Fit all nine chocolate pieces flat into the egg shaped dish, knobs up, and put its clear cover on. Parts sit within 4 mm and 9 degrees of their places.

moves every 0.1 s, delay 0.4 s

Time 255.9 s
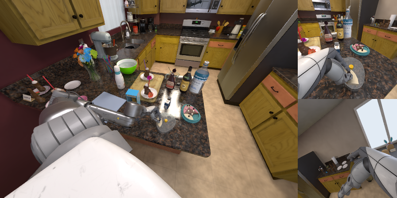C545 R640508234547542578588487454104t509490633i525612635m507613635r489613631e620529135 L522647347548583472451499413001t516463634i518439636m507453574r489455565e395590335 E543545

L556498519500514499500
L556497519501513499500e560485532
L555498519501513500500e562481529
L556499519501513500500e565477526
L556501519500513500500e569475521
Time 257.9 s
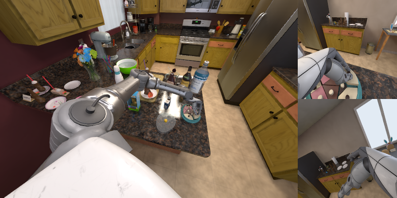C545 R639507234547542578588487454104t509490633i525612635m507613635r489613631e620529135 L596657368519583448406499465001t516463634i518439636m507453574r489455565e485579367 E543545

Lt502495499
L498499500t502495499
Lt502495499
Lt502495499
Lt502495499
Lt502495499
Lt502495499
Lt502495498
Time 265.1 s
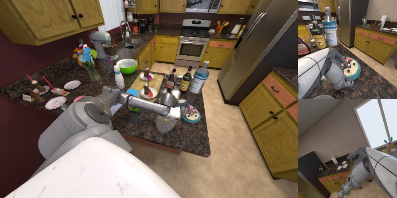C545 R639507234547542578588487454104t509490633i525612635m507613635r489613631e620529135 L570646359547583471447501415026t514479634i516420636m507453580r489457571e443602357 E543545

L481502492499479501500
L481502492500479501500
L481502491500479501500
L481501491500480501500e510521480
L481502491499480501500e511519481
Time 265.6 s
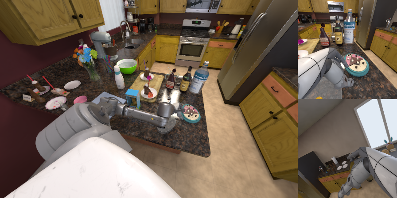C545 R639508234547542578588487454104t509490633i525612635m507613635r489613631e620529135 L560646356556582489480501402026t514479634i516420636m507453580r489457571e439614346 E543545

L481502491499480501500e513519480
L481502491499479501500e515520478
L481502490500479501500e516519477
L481503490500479501500
L481503489499479501500e517523467
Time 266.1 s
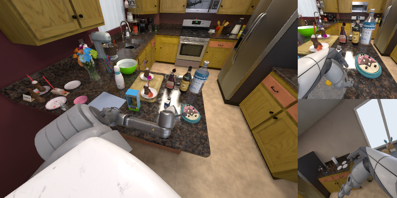C545 R639508234547542578588487454104t509490633i525612635m507613635r489613631e620529135 L551646353556582509515500401026t514479634i516420636m507453580r489457571e442625336 E543545

L482503490499480501500e519527456
L483504491499480502500e521529441
L484506492499479502500e525527432
L485508493499479501500e527521433
L487511495499479501500e528515441
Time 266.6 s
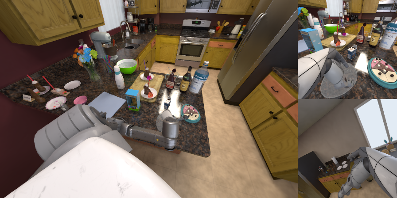C545 R639508234547542578588487454104t509490633i525612635m507613635r489613631e620529135 L542646349550582528549500413026t514479634i516420636m507453580r489457571e449635323 E543545

L490512497500479501500e530508450
L493512499500480501500e530504460
L495511500499482501500e529501469
L496510501499486501500e522499480
L497509501500492501500e512499490
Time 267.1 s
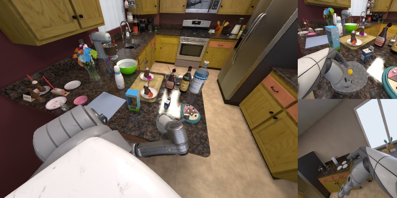C545 R639508234547542578588487454104t509490633i525612635m507613635r489613631e620529136 L535648346537582543577499436026t514479634i516420636m507453580r489457571e461647293 E543545

L498507502500496500500
hold
hold
hold
hold
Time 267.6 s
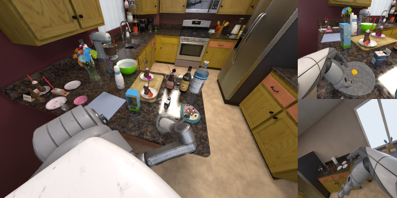C545 R639508234547542578588487454104t509490633i525612635m507613635r489613631e619528136 L532654347523583551591500459026t514479634i516420636m507453580r489457571e472648279 E543545

hold
hold
L498500500
hold
hold
L499500500
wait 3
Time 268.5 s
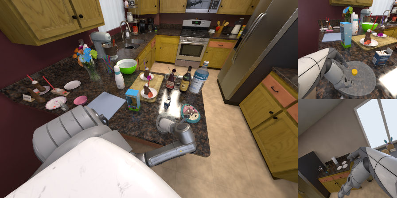C545 R639507234547542578588487454104t509490633i525612635m507613635r489613631e620528136 L532655347523583551592500460026t514479634i516420636m507453580r489457571e472648279 E543545

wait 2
L498500506
L499502512
L499506516
L500510517
L499512513
L498512506
L498510501
L499508500
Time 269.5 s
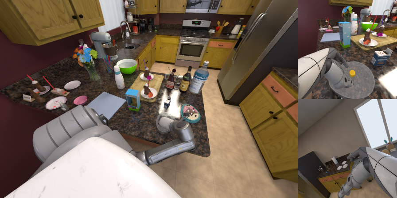C545 R639508234547542578588487454104t509490633i525612635m507613635r489613631e620528136 L532656351523583551592500460026t514479634i516420636m507453580r489457571e473647281 E543545

L499504500
hold
hold
Lt500498500i500503500
Lt501495500i500506500
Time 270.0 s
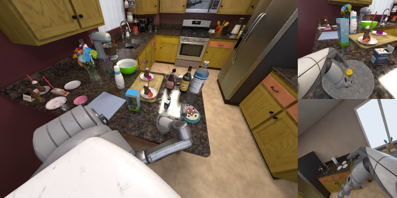C545 R639507234547542578588487454104t509490633i525612635m507613635r489613631e620528136 L533662355523583551592500460026t514479634i516420636m507453580r489457571e472647282 E543545

Lt501495500i500506500
Lt501495500i500506500
Lt501496500i500506500
Lt501496500i500502500
Lt501495500
Lt501495500i500500499
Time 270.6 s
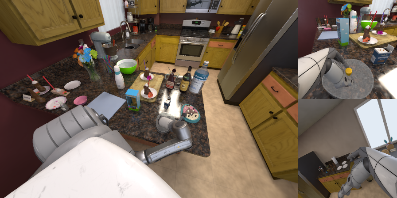C545 R639508234547542578588487454104t509490633i525612635m507613635r489613631e620528136 L533662355523583551592499460020t514475634i516425636m507453580r489457571e472648282 E543545

Lt501495500
Lt501495500
Lt501495500
Lt501495500
Lt501498500
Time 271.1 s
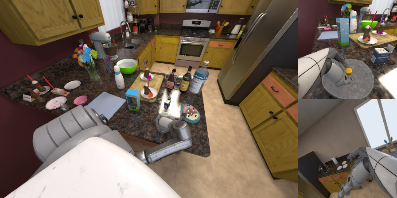C545 R639508234547542578588487454104t509490633i525612635m507613635r489613631e620528136 L533662355523583551592499460013t515469634i516427636m507453580r489457571e472647281 E543545

Lt501495498i501507499m500500499
Lt501489496i502513497m500500496r500500497
Lt501487495i502515496
Lt501492498i501509498m500500497r500500497
Lt500494498i500507498m500500497r500500497
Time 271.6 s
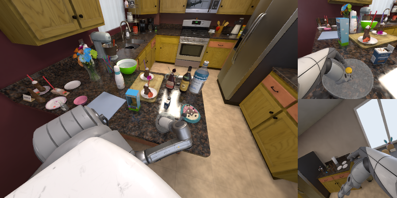C545 R639508234547542578588487454104t509490633i525612635m507613635r489613631e620528136 L533662355523583551592500460008t516464635i516426635m507453580r489457571e472647282 E543545

Lt500494498m500500497r500500497
Lt500494498m500500497r500500497
Lt500493498i501506499m500500497r500499497
hold
L499496500t500493498m500500497r500499498
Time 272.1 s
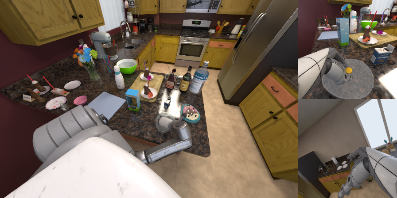C545 R639507234547542578588487454104t509490633i525612635m507613635r489613631e620528135 L533662355523583551592500460007t516464634i516428635m507452575r489456567e472647281 E543545

L499491500
L500484499t500493498m500499498r500499498e505499507
L502479499
L506474499500502500500
L511471498500505500500t500491498i501508498m500500499r500499499
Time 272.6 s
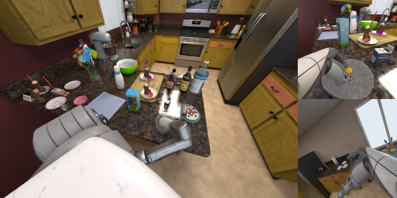C545 R639507234547542578588487454104t509490633i525612635m507613635r489613631e620528135 L533662355523583551592500460008t516464634i516428635m507452570r489455563e472647281 E543545

L516474497500511500500t500490497i501510497
L518479497500515500500t501488497i502512497e502498513
L518485498500518500500t501486496i502513496e496499514
L519490498500520500500t501485495i503515496e494499512
L519493498500520499500t501484495e492500511
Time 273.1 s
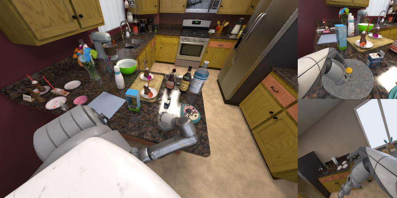C545 R639507234547542578588487454104t509490633i525612635m507613635r489613631e620528135 L537649354525583550589500455008t516464634i516428635m507451569r489454561e476647285 E543545

L519495497500520499500t501484495
L518497497500520499500t501484495
L517499498500520500500t501485495
L516499499500520499500t501485495i501516495
L516499500500520499500t501485495e488498517
